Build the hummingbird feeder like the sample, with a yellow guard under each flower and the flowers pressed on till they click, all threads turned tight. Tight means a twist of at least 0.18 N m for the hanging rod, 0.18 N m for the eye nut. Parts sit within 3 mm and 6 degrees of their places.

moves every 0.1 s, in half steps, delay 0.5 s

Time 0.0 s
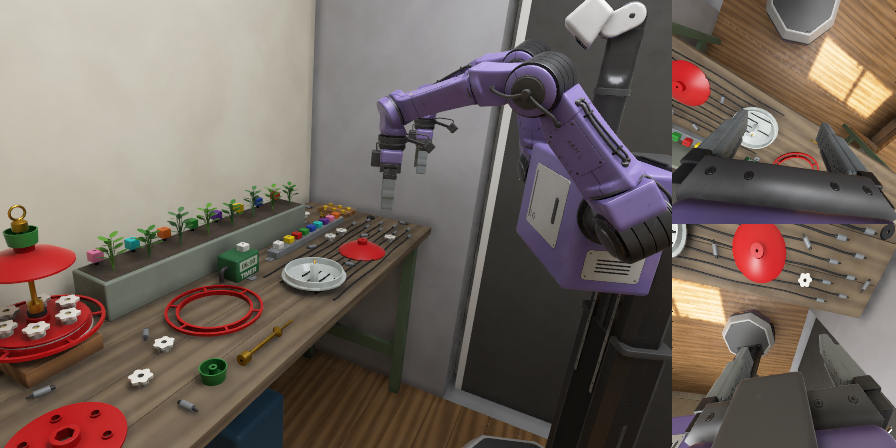C520 R570577601500600500512500599094e614493535 L534579510500600500489500401094e585505446

hold
B505500495
B516500481
R498500501 B532499463
R494504506 L491504505 B547498446
L489506509 B556497437
B559496433
B556497437
B547498448
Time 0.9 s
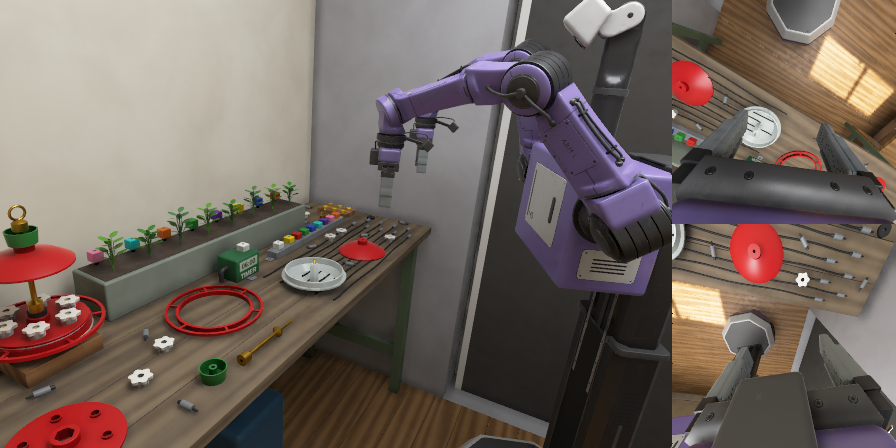C520 R571576603500600500515500599094e613493536 L532578513499600500486500401094e582505448

B533499464
B517499480
R504496493 L506496492 B510500497
B517500508
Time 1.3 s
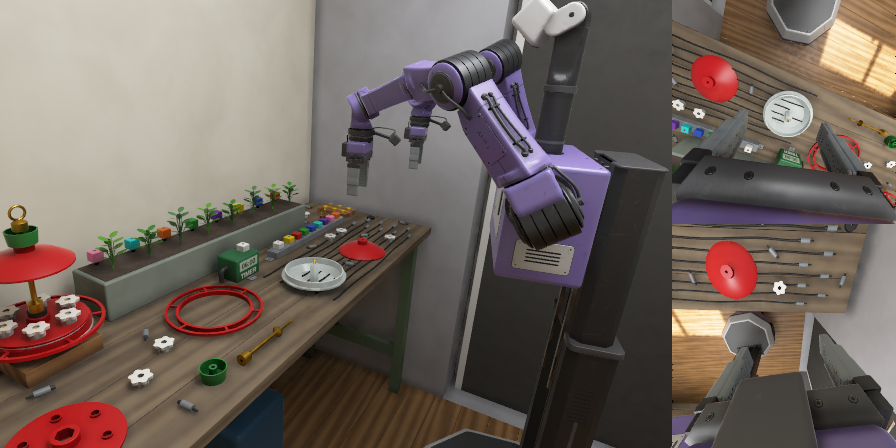C520 R570577622500600500532500595094e602493546 L515579540500600500468500405094e556505464

B533500514
B548500518
B558501522
R486506505 B562501524
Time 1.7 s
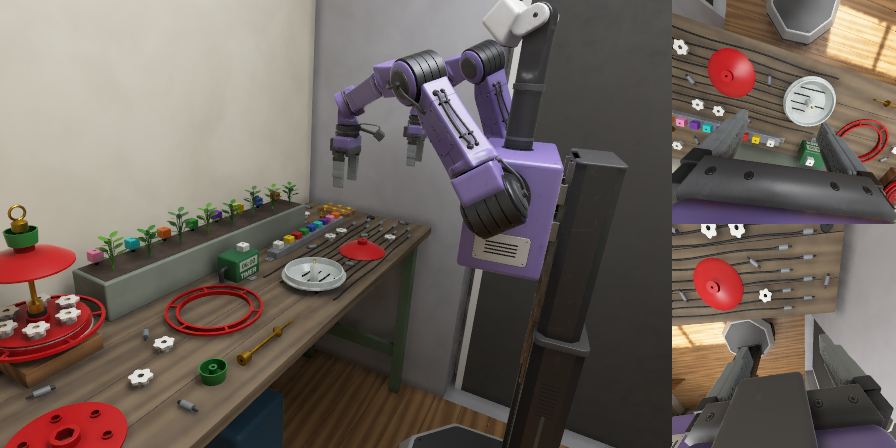C520 R571577631500600500540500591094e594493554 L509579555500600500460500408094e540505478

L497500497 B560501523
B553501519
L507496496 B541501516
B527500510
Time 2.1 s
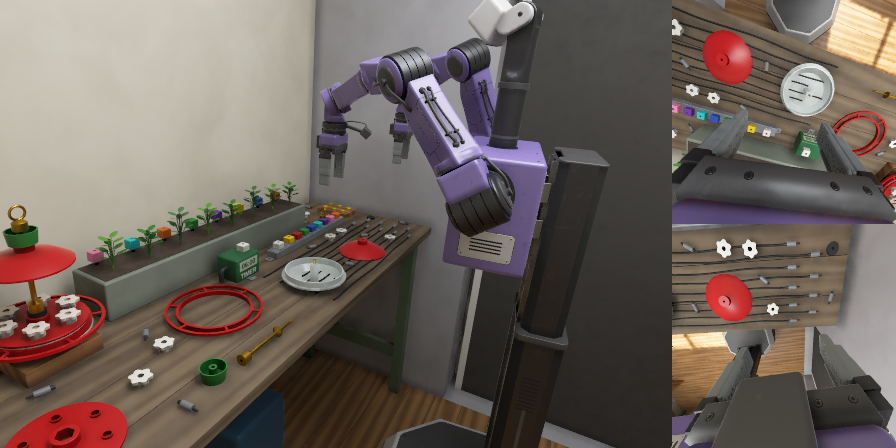C520 R555577633499600500537500593094e582493558 L495578555499600500463500407094e530505480

hold
hold
hold
hold
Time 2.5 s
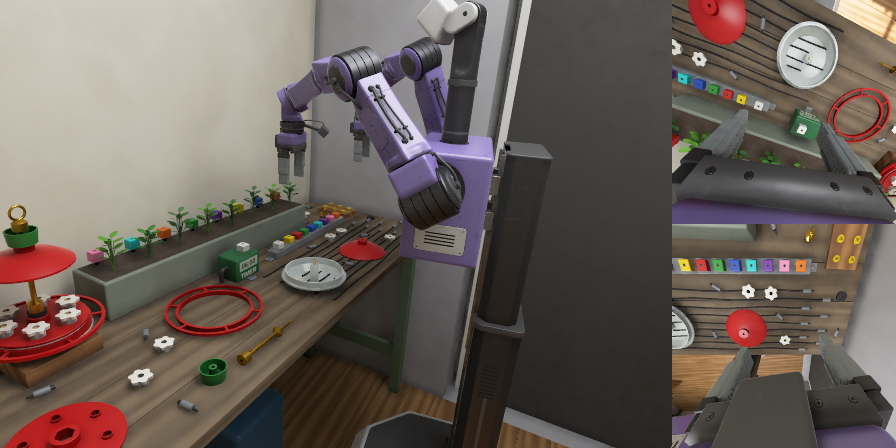C520 R523577638500600500531500595094e556493565 L469579556500600500469500405094e509505483

hold
hold
hold
hold
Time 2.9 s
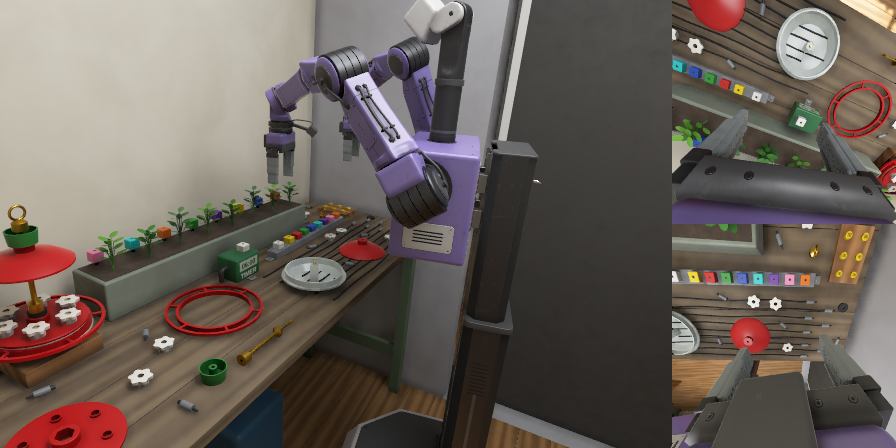C520 R517577639500600500530500595094e548494566 L464579557500600500470500405094e503505484

hold
hold
L500500500
hold
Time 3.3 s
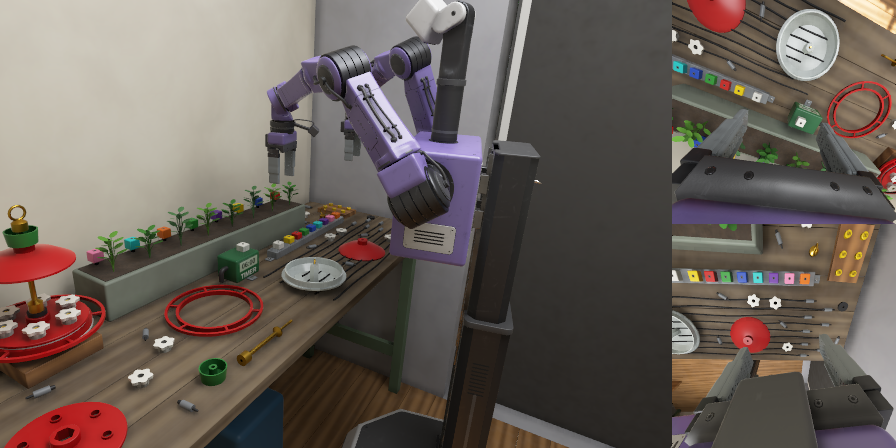C520 R517577639500600500530500595094e548493566 L464579557500600500470500405094e503505484

L499504493500502500460
L496516462500514500460
L493530429500526500460
L489546399500538500460
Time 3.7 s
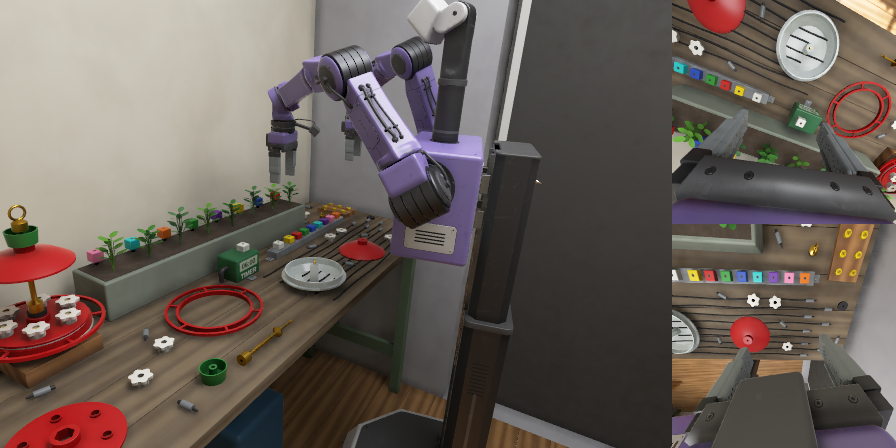C520 R518577639500600500530500595094e548493566 L464579556500600500470500405094e503505484

L489558386500544500466
L490566383500546500500e469498405
L491570385499546498500
L491574388499548498500
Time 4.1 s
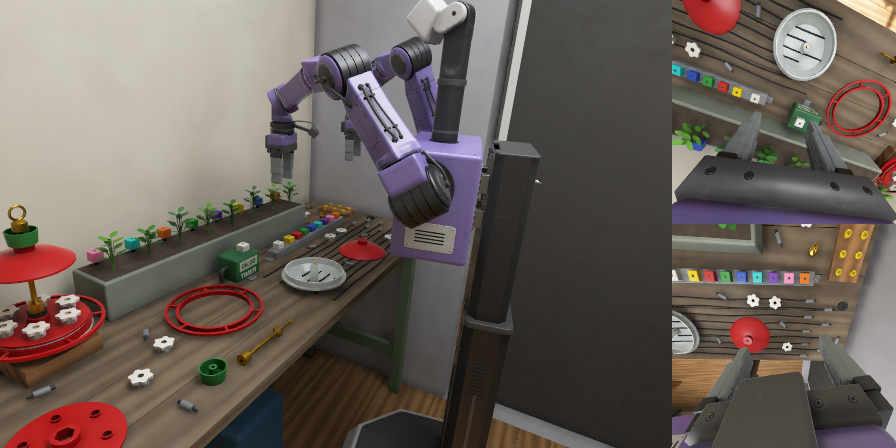C520 R518577639500600500530500595094e548493566 L464580554500600500466500406053e503504483

L489576389499548498500
L490578391500548500500
L490578391500548500500e473532414
L492580392498548501500e475538416
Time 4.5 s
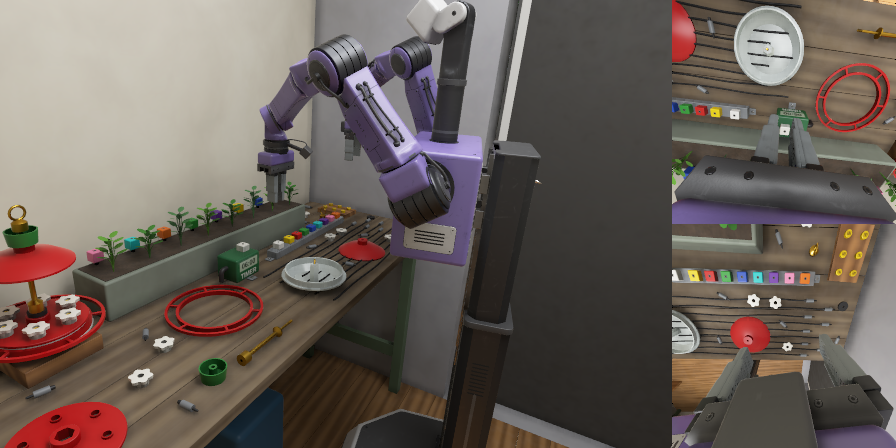C520 R518577639500600500530500595094e548493566 L462591534500600500443500418018e499502468

L490582393498546501500
L491584395498546501500
L491586398500546500500
L492588399500548500500e485556426
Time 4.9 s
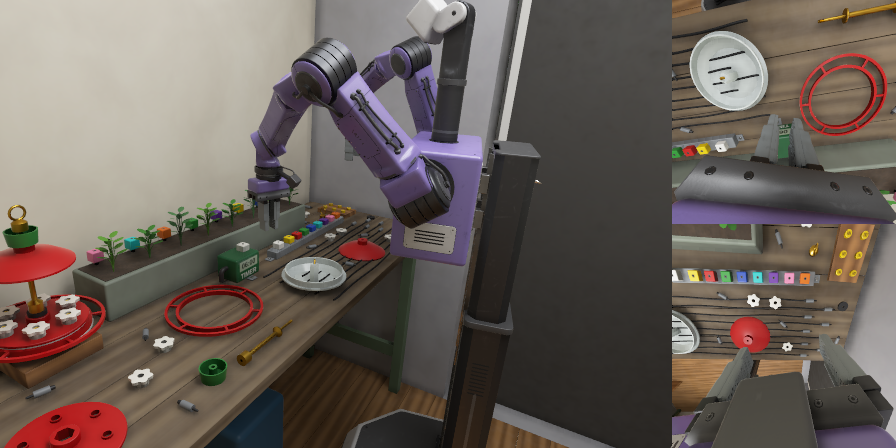C520 R518577639500600500530500595094e548493566 L460604515500600500422501438018e493505452

L491586405500546500500e488560430
L494576421498544501500e491554443
L496558442498542501500
L498532468498552501500
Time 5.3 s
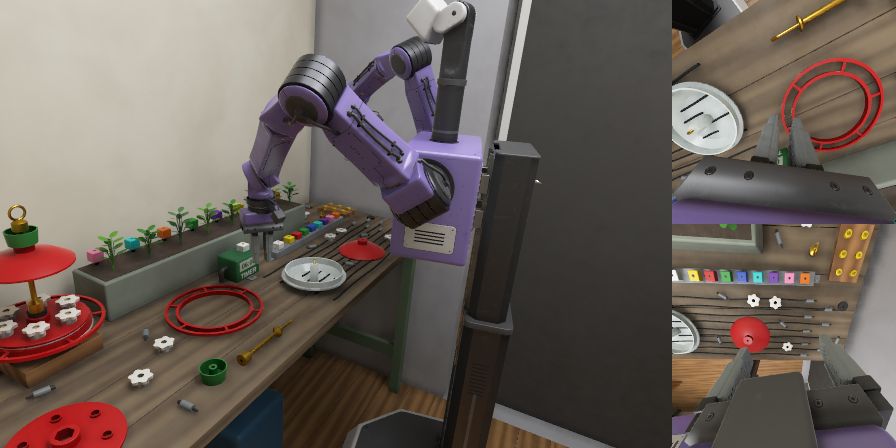C520 R518577639500600500530500595094e548493566 L458619496500600500407500463018e489512438

L500512487498564501500
L500502497498574501500e500524477
L500500500500572500500
L500500500500550500500
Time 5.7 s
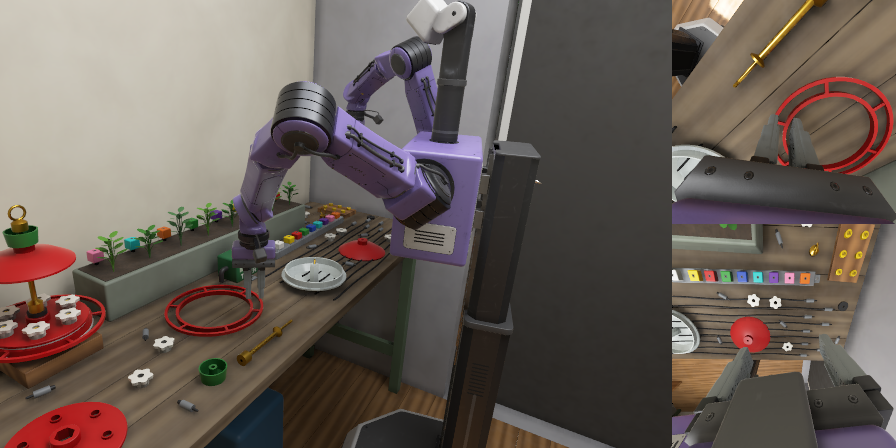C520 R518577639500600500530500595094e548494566 L457633480500600501400500490018e487522425

hold
hold
hold
L495500487500514500500
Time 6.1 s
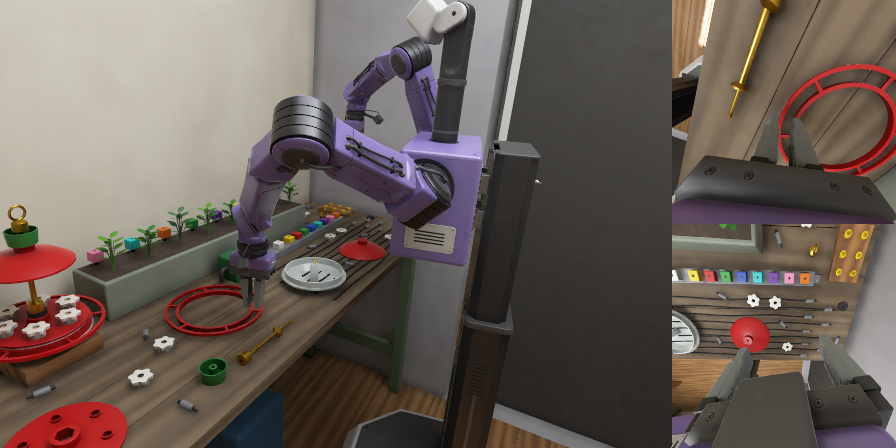C520 R518577639500600500530500595094e548494566 L457636478500600500404500529018e486527420

L489500473500526500500
L489500473500526500500
hold
hold
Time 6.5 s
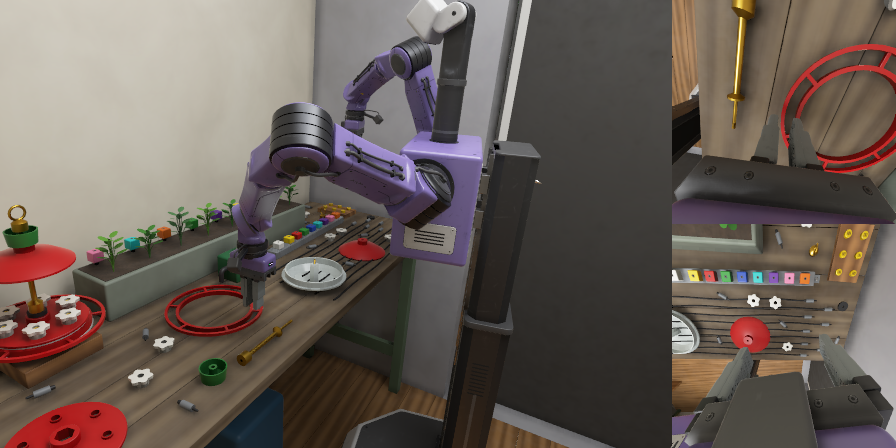C520 R518577639500600500530500595094e548493566 L457636477500600500410500544018e487529419

L500498500
hold
hold
L500500497
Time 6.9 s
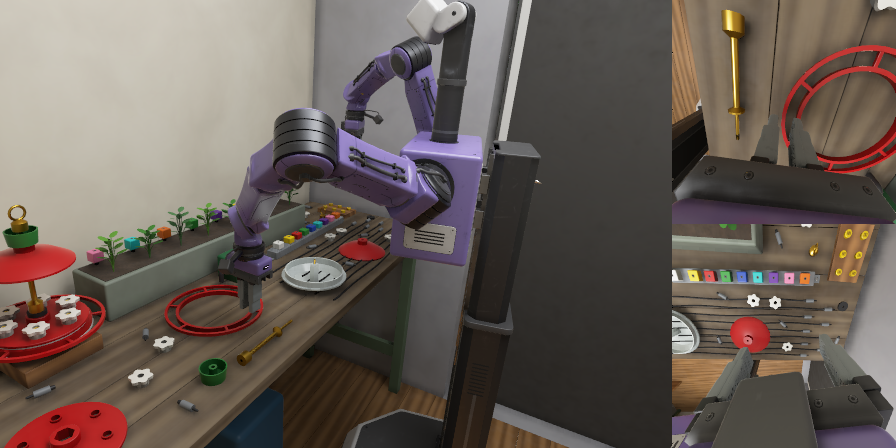C520 R518577639500600500530500595094e548493566 L455636474500600500416500554018e488531415

L500500497500502500500
hold
hold
hold
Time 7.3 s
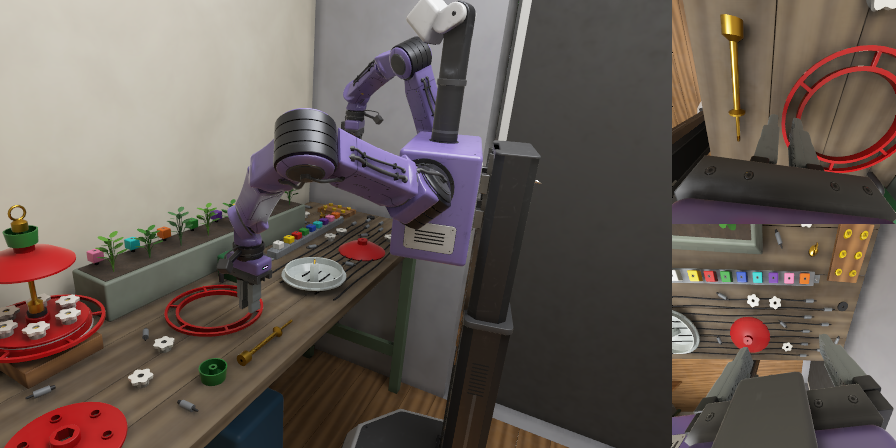C520 R518577639500600500530500595094e548493566 L455636474500600500417500555018e488531415

hold
L498500501502498499500
hold
hold
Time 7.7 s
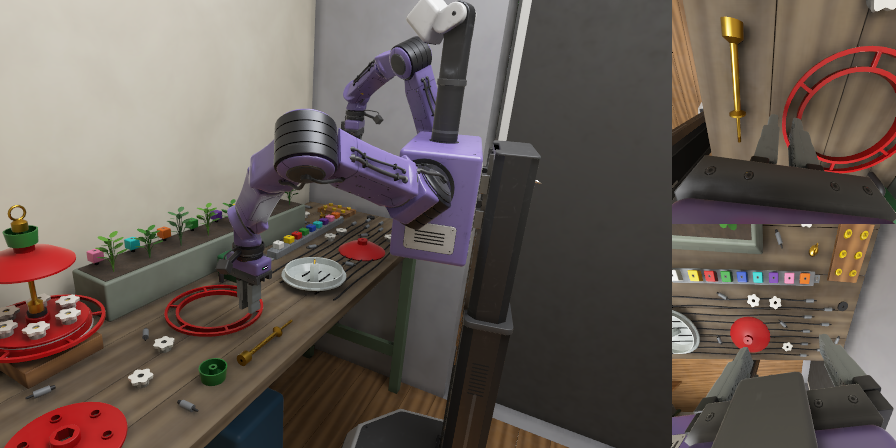C520 R518577639500600500530500595094e548493566 L455636473500600500417500556018e488531415

hold
L503498508500492500500
L507496515498482501500
L509498521498476501500
L509500518499474498500e490492520
L506502511
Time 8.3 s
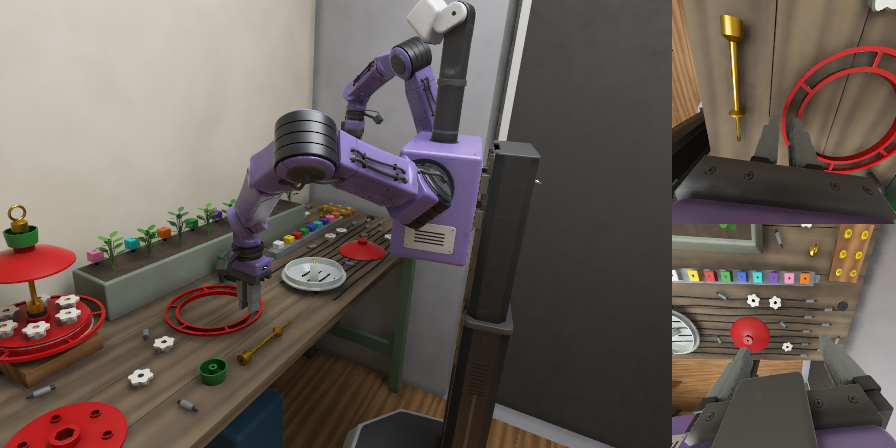C520 R518577639500600500530500595094e548493566 L455636474500600500417500555018e488531415

L502502503500490500500
hold
hold
hold
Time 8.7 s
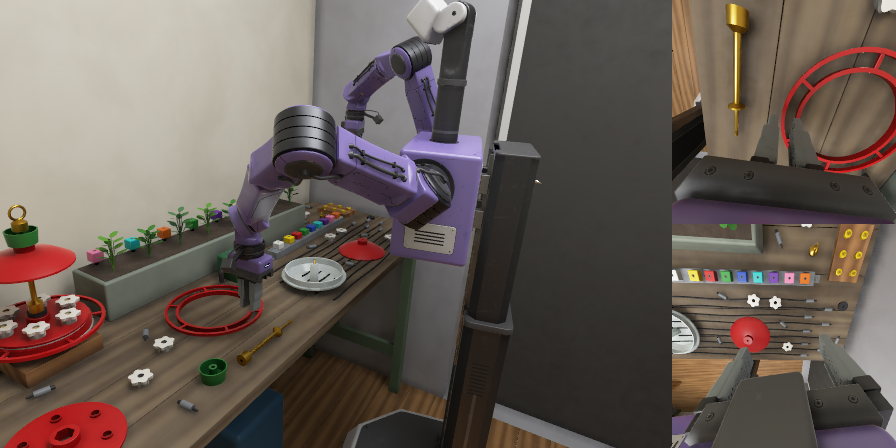C520 R518577639500600500530500595094e548493566 L456635475500600500412500548018e487529417

L503498508
L507500509500498500500
L506500508
hold
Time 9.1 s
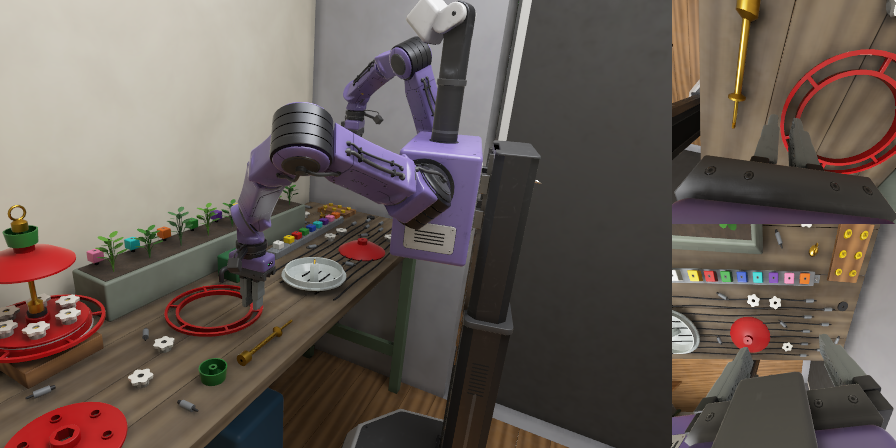C520 R518577639500600500530500595094e548494566 L457636477500600500409500541018e487529418

hold
L498536501502498499500
L498568501
L500576503e467536523
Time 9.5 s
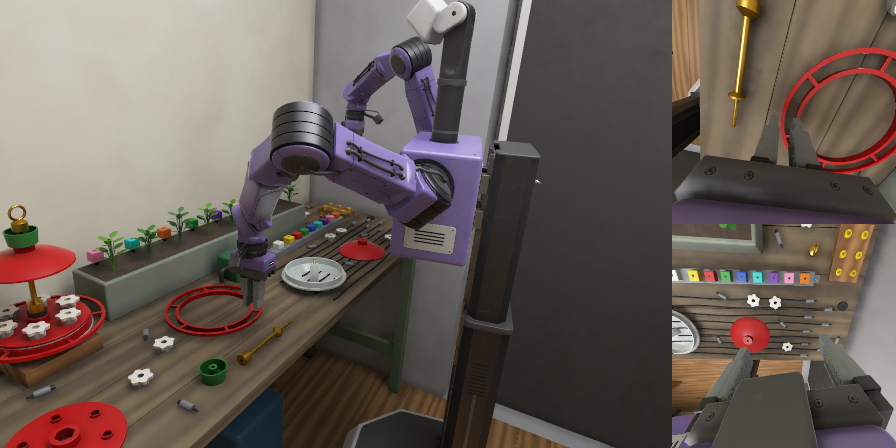C520 R518577639500600500530500595094e548494566 L457636478500600500409500540018e487529419

L498554501
L501528502
L502512499501500502482
hold
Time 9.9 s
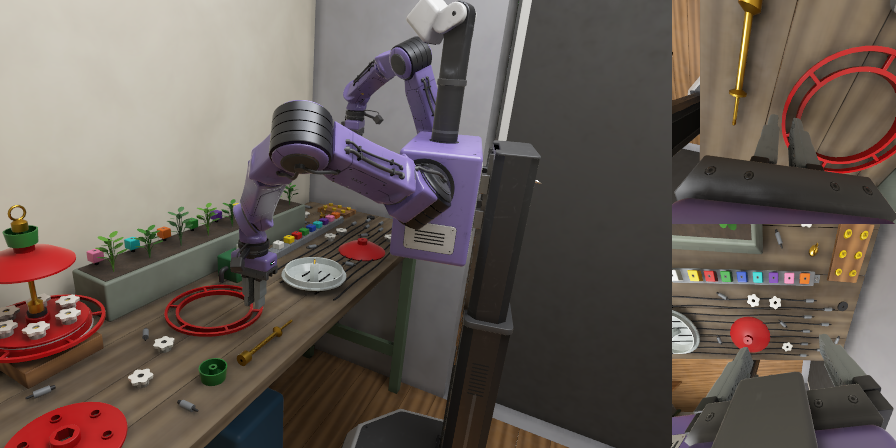C520 R518577639500600500530500595094e548494566 L457637478500600500408500540018e486529420

hold
L500500500500502500500
hold
L500500500
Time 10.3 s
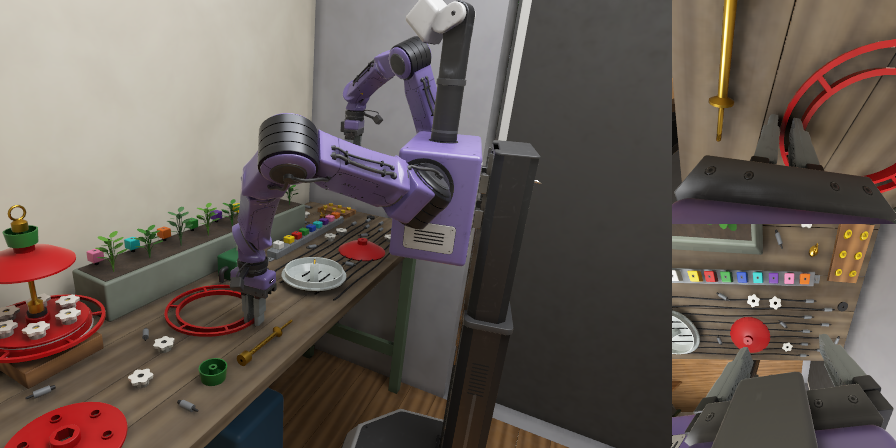C520 R517577639500600500530500595094e548493566 L457648478501600500408501539018e481534423

hold
hold
hold
hold
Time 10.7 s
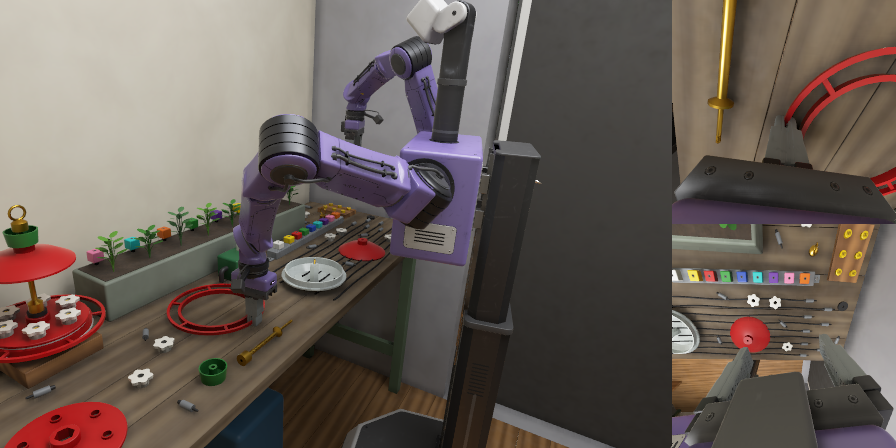C520 R518577639500600500530500595094e548493566 L457648478500600501408500539003e481534423

L500462500500498500500
L495428497500500500500
L475420481500510500500e536476459
L461440467500522500500e531498455
L465442469500536500500e531502455
L485430487500542500500e531490468
L523424520498546501500e526480482
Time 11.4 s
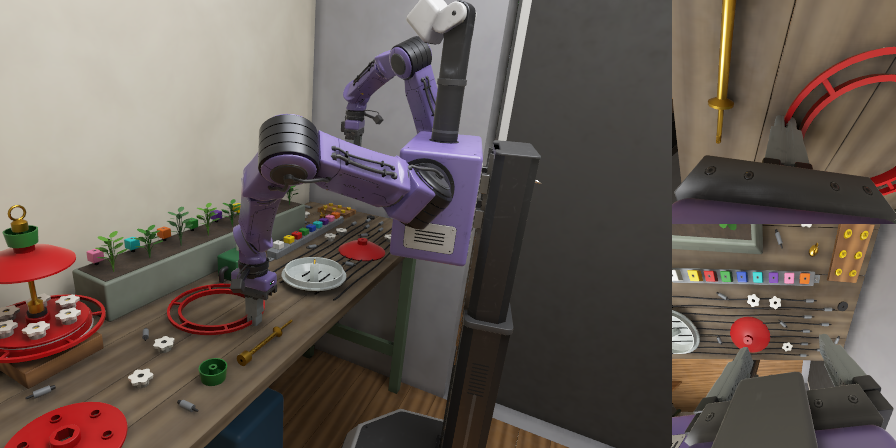C520 R518577639500600500530500595094e548493566 L457647478501600500408500540003e482534423

L554434546498546501500
L577452566498548501500
L584468571500548500500
L587484572500546497500
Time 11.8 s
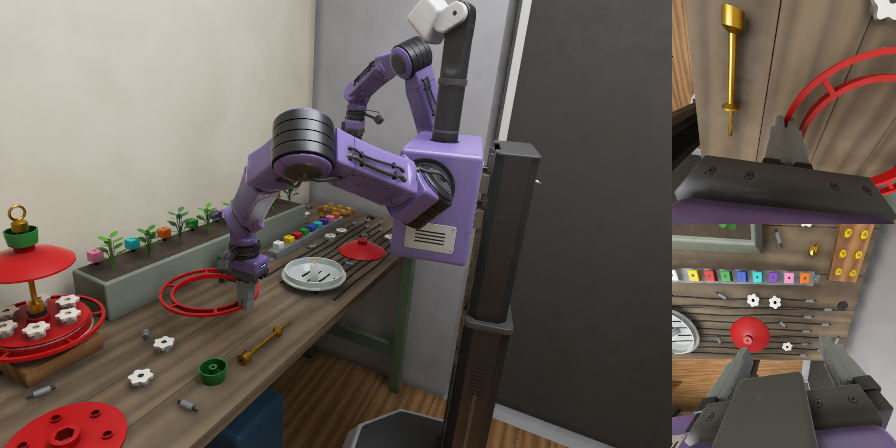C520 R518577639500600500530500595094e548493566 L452635474501600501413500549003e488531415

L587494572500546497500
L590504572502546499500e473486557
L589512575502546499500e469490565
L588520573502546499500e464496574
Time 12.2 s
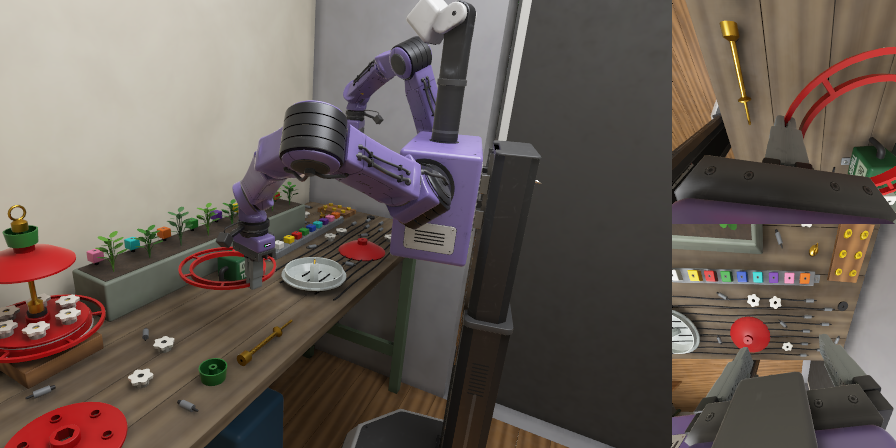C520 R518577639500600500530500595094e548493566 L459623480500600500430500572003e491527414

L584526571502546499500e464498584
L571526561503544500500e468504576
L557524547502538499500
L534514527502524499500
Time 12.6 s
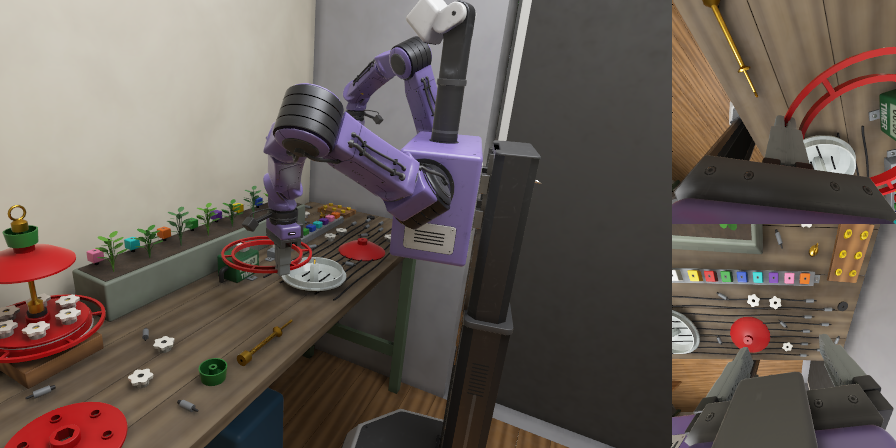C520 R518577639500600500530500595094e548493566 L474621492500600499453501588003e488522423

hold
L502502503
hold
hold
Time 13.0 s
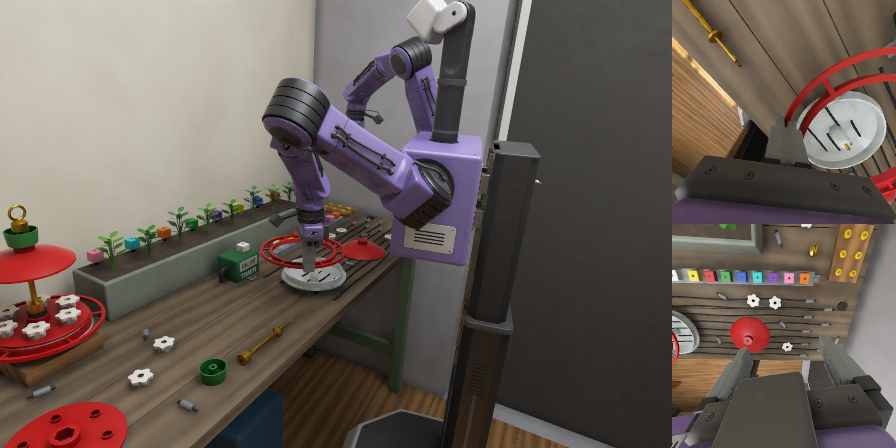C520 R518577639500600500530500595094e548493566 L489625504500600499480501598003e482521437

L486500501503510500500
L470498503503522500500
L455498505501532502500
L451498505500538500500
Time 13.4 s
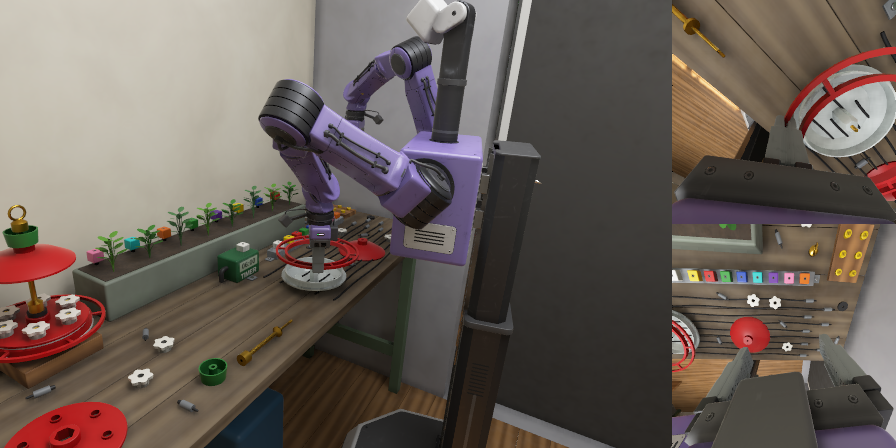C520 R518577639500600500530500595094e548493566 L493627508500600499490501600003e481522442

L449500507500540500500
L451502508500540500500
L462504507501538502500
L475510504501532502500e489524493
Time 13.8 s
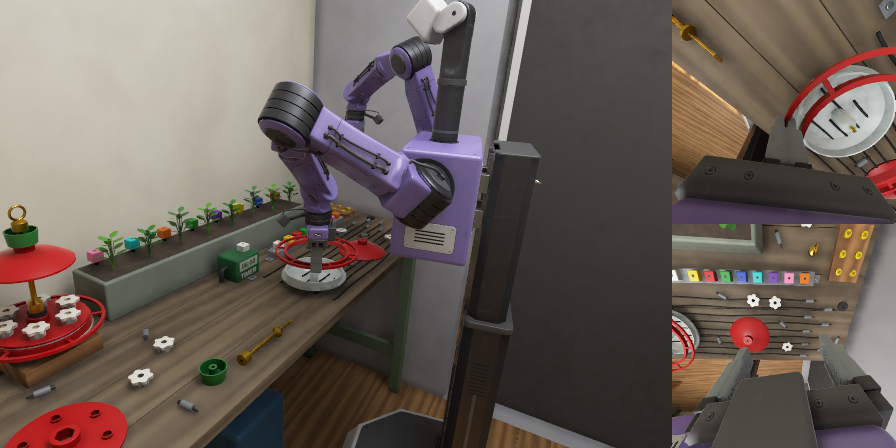C520 R518577639500600500530500595094e548493566 L491627508500600500496500600003e480523440

L488540501501520502500e484534505
L494572499e476544519
L500584500500502500500e476546524
L500570500
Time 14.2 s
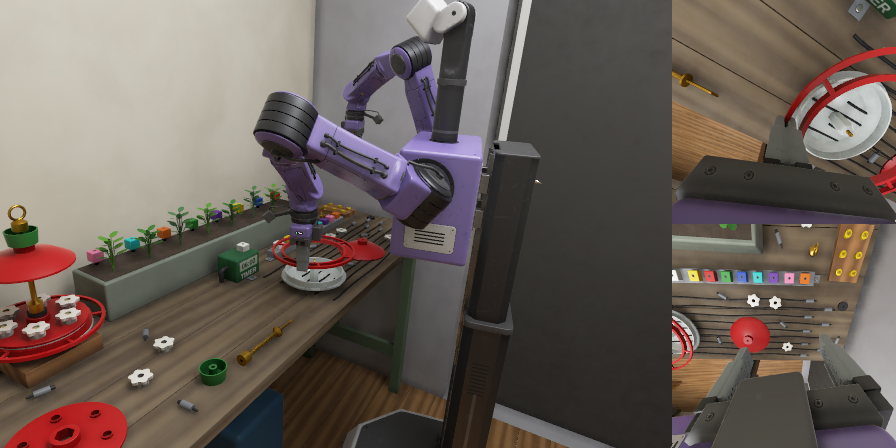C520 R518577639500600500530500595094e548493566 L482627509501600500519500598003e479527438

L503540500
hold
L502502499
hold
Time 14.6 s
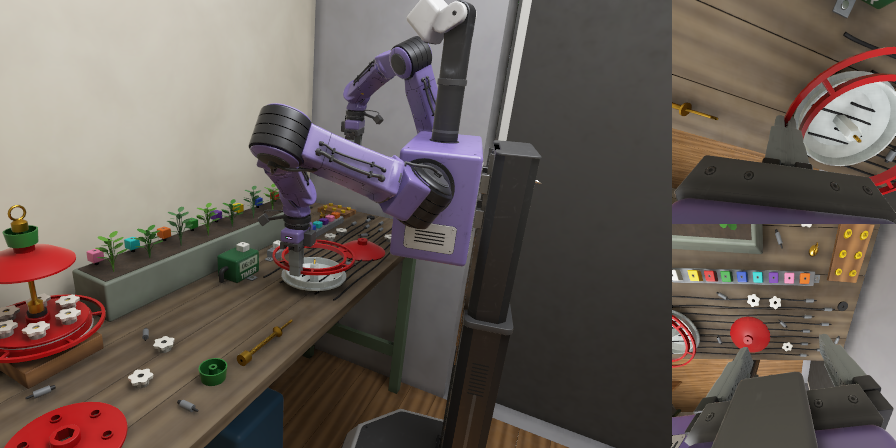C520 R518577639500600500530500595094e548493566 L479633510500600500533500594003e476532439

hold
hold
R498502497499498498500
R491510492495490494500e498500514
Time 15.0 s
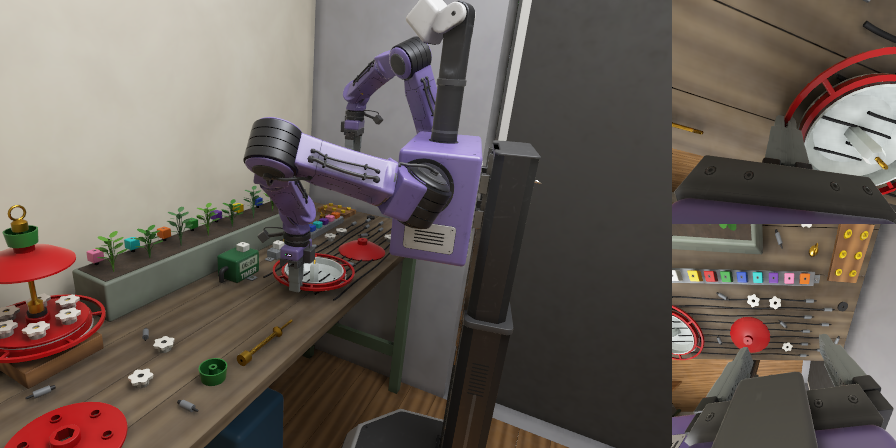C520 R518577639500600500530500595094e548493566 L479642510500600500534500594003e473537442

R481518482490480487500e496500531
R467528475482466481500e495500552
R456534466479456476500e493502569
R443534463477446474500e491506586
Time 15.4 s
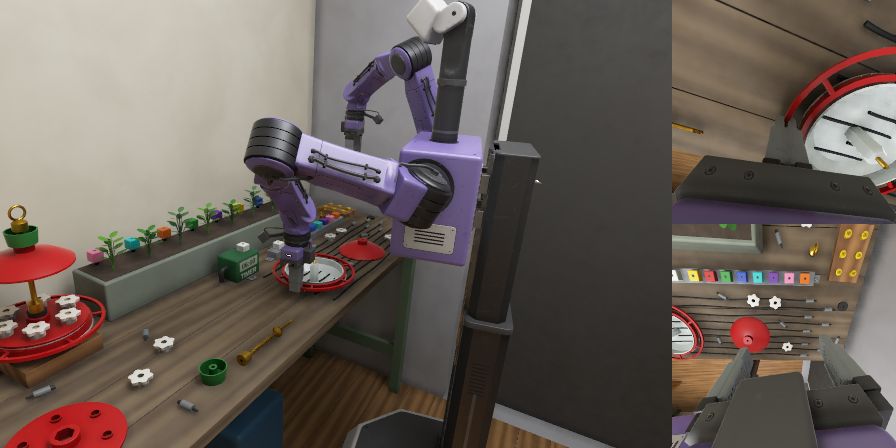C520 R518577639500600500530500595094e548494566 L479642510500600500534500594003e473537442

R434526461476438476500e494512596
R422514462478432482500e496520608
R412500472483432488500e501528614
R405482486489434499500e506536618
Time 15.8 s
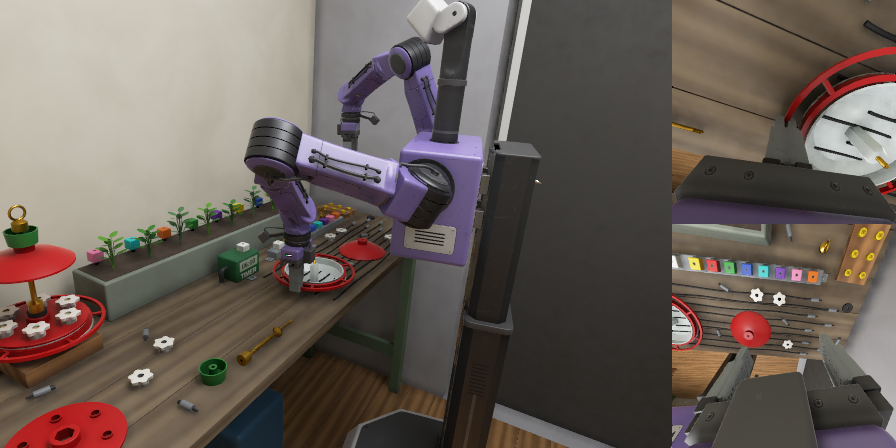C520 R515580636507600495520503598094e548493570 L479642510500600500534500594003e473537442

R402462505495442509500e510544617
R407444527498452520500e518550613
R418430551503466526500e522554605
R436422573505480529500e527556596
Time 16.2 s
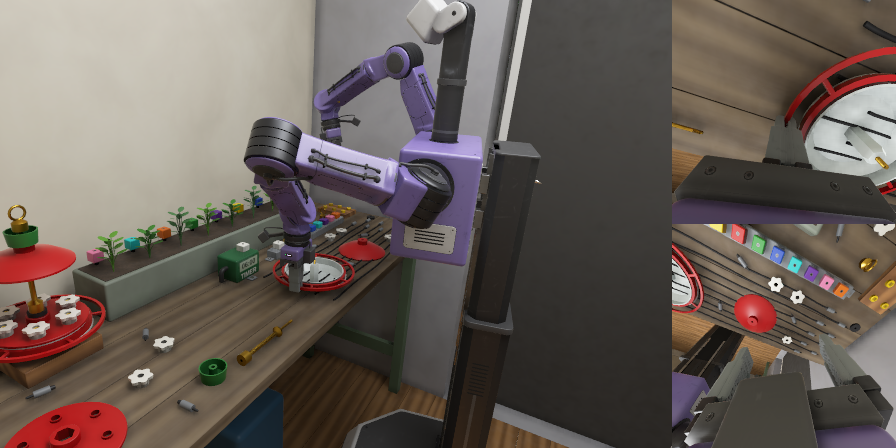C520 R504585630525596487486517598094e546495586 L479642510500600500534500594003e473537442

R455422589506492531500e530556583
R475428598508502529500e531552572
R493438597507508525500e531546559
R505452585506510521500e526538546
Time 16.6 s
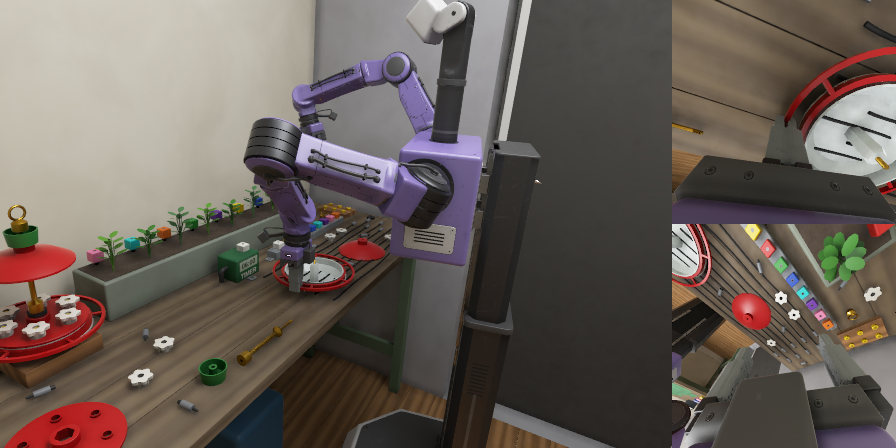C520 R487579630527596492451521585094e548503607 L479642510500600500534500594003e473537442

R511466565504508515500e520528532
R508480539503506508500e514516517 L500500500
R504490518e505506506
R501498504501502502500
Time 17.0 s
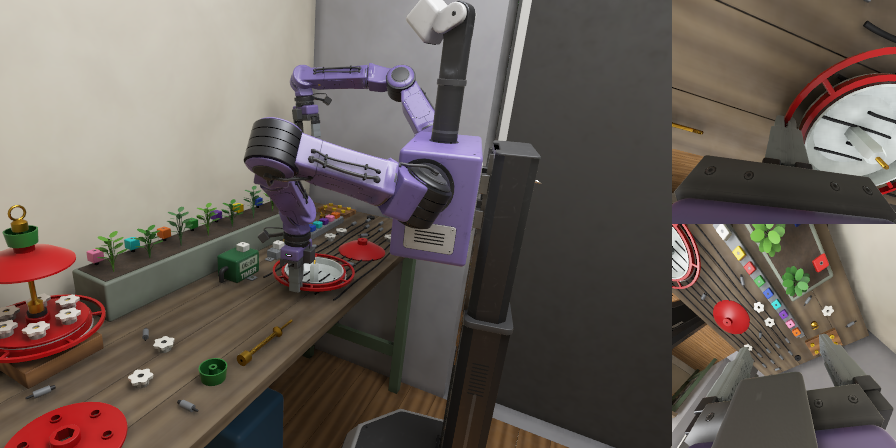C520 R478566644511599497442509581094e552512622 L479642510500600500534500594003e473537442

hold
hold
L500500500500502500514
L500500500
